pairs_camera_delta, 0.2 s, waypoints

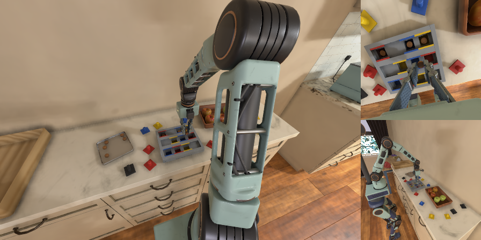R 33 57 742, -1 73 68, 96 -20 22, 19. Base. Camera 637, 0 -73 -68

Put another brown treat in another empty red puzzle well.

position x=+26 y=+1 z=+8 rotation rx=+0.0 ry=-0.2 rz=-0.8 grip=-7 | base forward=+0 left=+0 turn_left=+0.0
